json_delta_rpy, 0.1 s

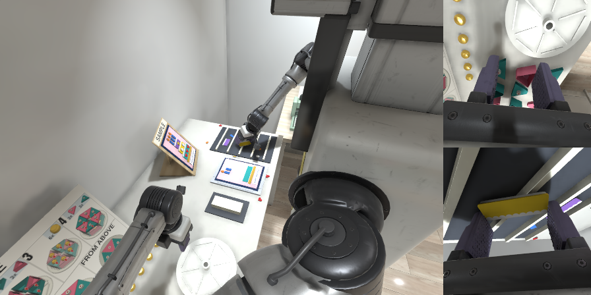R 377 -457 28, 42 -10 -90, 61 77 20, 71. L 354 193 183, 0 0 -100, -100 -6 0, 44. Base. Camera 111 383 763, 32 -67 -67, -92 -40 -4

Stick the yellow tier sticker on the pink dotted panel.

{"right": {"position": {"x": 0.0, "y": -0.1, "z": 2.6}, "grip": 0.65}}
